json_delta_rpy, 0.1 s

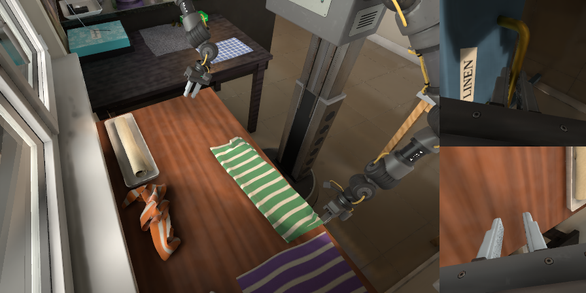R 445 -261 911, 53 0 -85, 85 -4 53, 30. L 262 457 702, 54 -3 -84, -84 4 -55, 12. Camera 783 602 1606, -32 -57 -76, -86 51 -1

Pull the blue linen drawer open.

{"left": {"position": {"x": -2.6, "y": 0.1, "z": 0.0}, "grip": 0.05}}
